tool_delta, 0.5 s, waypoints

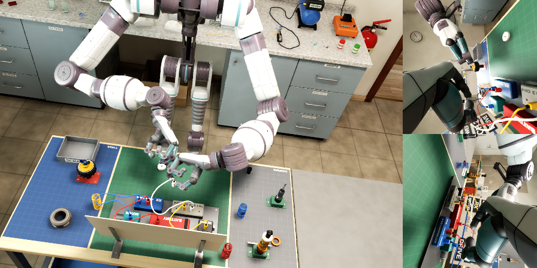R -72 1129 851, -45 52 -72, 83 -5 -56, 12, tips 24 36 133, 26 81 135, 9 54 93. L 0 1101 730, -61 55 -57, 72 6 -69, 0, tips 25 -42 133, 27 -69 136, 9 -56 79. Base. Camera 1293, 7 74 66, 100 -10 0

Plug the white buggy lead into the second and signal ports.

R462379496480506481501t500500500m500500500 L552475590504499499499t502493497i502509495m500500501 B500500500
